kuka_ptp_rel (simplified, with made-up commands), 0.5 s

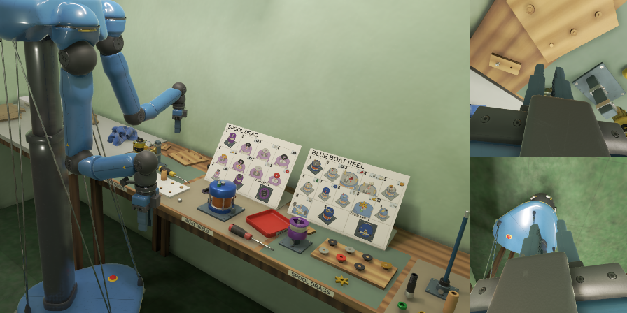R joints 34 -9 121 0 -112 -14, 318 -378 129, 0 0 -100, -35 -94 0, 24. L joints 52 16 96 0 -112 -57, 350 566 152, 0 0 -100, -8 -100 0, 15. Torso joints 749. Base. Camera 491 -1579 862, 8 93 -36, 100 -5 8

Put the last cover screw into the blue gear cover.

L: PTP_REL {A1 11.54, A2 8.81, A3 -15.60, A4 0.21, A5 6.74, A6 14.29}
